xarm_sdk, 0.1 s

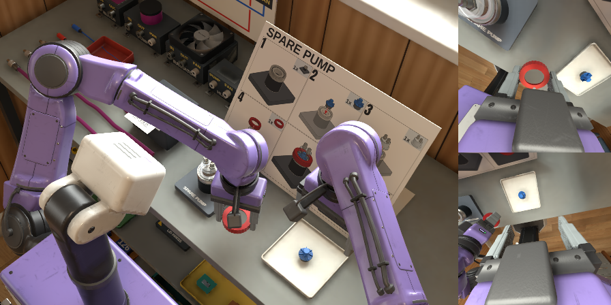R 395 -154 215, 0 0 -100, 0 -100 0, 94. L 368 23 72, 0 0 -100, 46 -89 0, 59. Base. Camera -89 -376 1076, 44 41 -79, 70 -72 2
right.set_servo_cartesian([394.9, -154.2, 215.1, -180.0, 0.0, 0.0])
right.set_gripper_position(850)
left.set_servo_cartesian([368.5, 23.3, 71.8, 179.9, 0.0, 27.5])
left.set_gripper_position(531)
base.move(0.0, 0.0, 0.0)

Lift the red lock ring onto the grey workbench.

right.set_servo_cartesian([395.0, -154.1, 215.1, -180.0, 0.0, 0.0])
left.set_servo_cartesian([367.1, 19.1, 34.7, 179.9, 0.0, 18.0])
left.set_gripper_position(440)
